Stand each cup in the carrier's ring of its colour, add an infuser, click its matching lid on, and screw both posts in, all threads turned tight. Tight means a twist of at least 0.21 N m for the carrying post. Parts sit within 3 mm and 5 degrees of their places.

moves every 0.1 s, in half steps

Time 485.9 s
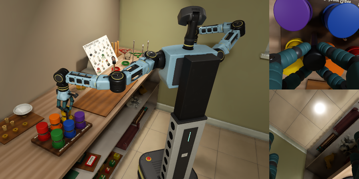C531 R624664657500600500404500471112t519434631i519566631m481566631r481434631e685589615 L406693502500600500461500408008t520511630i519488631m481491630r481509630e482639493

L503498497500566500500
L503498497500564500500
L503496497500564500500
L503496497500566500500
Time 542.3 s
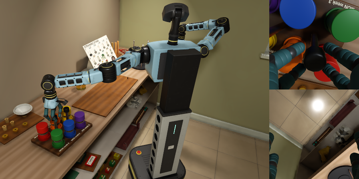C531 R603663674500600500404500471112t519434631i519566631m481566631r481434631e664589633 L395693482500600500489500401026t519521631i519479631m481479631r481520631e468630504

L502498499500356500500
L502498499500354500500e499504502
L502498501500354500500
L502498499501354502500
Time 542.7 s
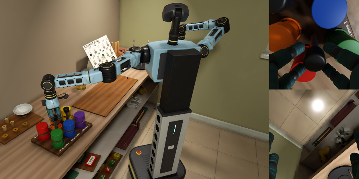C531 R603663674500600500404500471112t519434631i519566631m481566631r481434631e664589633 L395693482500600499562500422026t519521631i519479631m481479631r481520631e468630504

L502500499501354502500
L502500499501354502500
L502498499501362502500e502504499
L502498499500398500500
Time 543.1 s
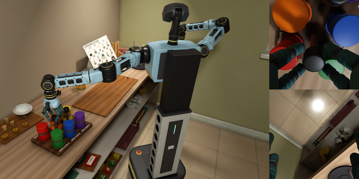C531 R603663674500600500404500471112t519434631i519566631m481566631r481434631e664589633 L395693481500600500598500478026t519521631i519479631m481479631r481520631e468630504

L502498499500440500500
hold
hold
hold
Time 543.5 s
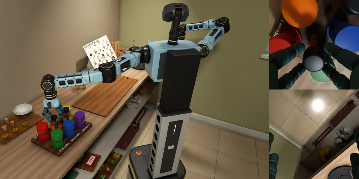C531 R603663674500600500404500471112t519434631i519566631m481566631r481434631e664589633 L395693481500600500600500505026t519521631i519479631m481479631r481520631e468631504

hold
L502498501500504500500t500495500i500505500m500505500r500495500
L502498499500506500500
L502498499500510500500t500495500i500505500m500506500r500495500
L502498499500514500500t500495500i500505500m500506500r500495500
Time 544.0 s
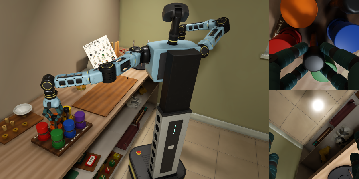C531 R603663674500600500404500471112t519434631i519566631m481566631r481434631e664589633 L395693481500600500600500501015t519515631i519484631m481484631r481516631e468631504

L502498499500526500500t500495500i500505500m500506500r500495500
L502498501500544500500t500495500i500505500m500500499r500498500
L502500501500574500500t500497498i500505498m500507497r500495498
L502500501500604500500t500493496i500513494m500515494r500486494
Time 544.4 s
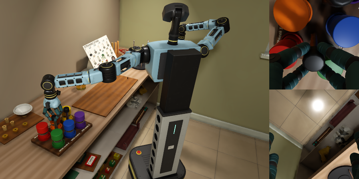C531 R603663674500600500404500471112t519434631i519566631m481566631r481434631e664589633 L395693481500600500597500475008t519512631i519487631m481487631r481514631e468631504

L502500499500626500500t500492496i500514493m500517493r500484493
L502498499500636500500i500514494
L502496501500640500500t499491496i500515493m500516492r500483492e498504499
L502496501500640500500t499490495i500517492m500518491r500482491
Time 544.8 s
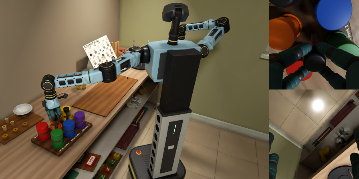C531 R603663674500600500404500471112t519434631i519566631m481566631r481434631e664589633 L395693481499600500557500418005t519510630i519489630m481489630r481512630e468630504

L502498501499640498500t499489495i500517491m500519490r500481490
L502496499499640498500
L502496499499640498500m500519491r500481491
L502496499500640500500
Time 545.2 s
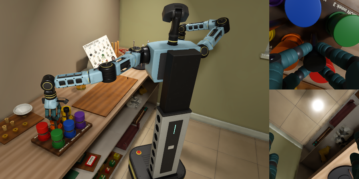C531 R603663674500600500404500471112t519434631i519566631m481566631r481434631e664590632 L395693481500600500485500401004t520509629i519490630m481489630r481512630e468630504

L502496499500640500500e500504500
L502496501500642500500
L502496501500642500500
L502496501499642498500
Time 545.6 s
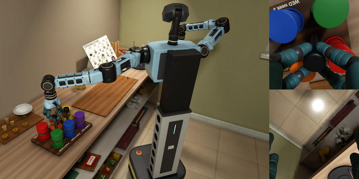C531 R603663674500600500404500471112t519434631i519566631m481566631r481434631e664589633 L395693481499600500421500438004t520509629i519490630m481489630r481512630e468631504

L502496501499640498500
L501496502498640499500
L501496502500640500500e502504501
L502496501500642500500
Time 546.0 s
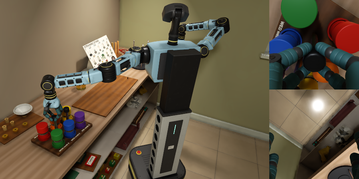C531 R603663674500600500404500471112t519434631i519566631m481566631r481434631e664589633 L395693481500600500400500509004t520509629i519490630m481489630r481512630e468630504

L502498501500642500500
L502498501500636500500
L502496501500614500500
L502496501500588500500
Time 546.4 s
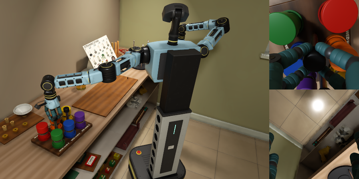C531 R603663674500600500404500471112t519434631i519566631m481566631r481434631e664589633 L395693481500600500429500571004t520509629i519490630m481489630r481512630e468630504

L502496501500568500500
L502496501498558501500
L502496501500554500500
L502496501500552500500t499493497i500514494m500516493r500484493
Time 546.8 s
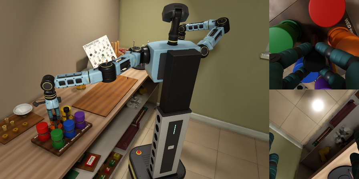C531 R603663674500600500404500471112t519434631i519566631m481566631r481434631e664590633 L395693481500600500455500590004t520509629i519490630m481489630r481512630e468630504

L502496501500550500500t499492496i500516492m500518491r500482491e498506501
L502496501500550500500t499491496i500517492m500519491r500481491
L503496503500550500500t499495498i500511495m500513494r500487494
L502496501500552500500t499494498i500512495m500514494r500486494
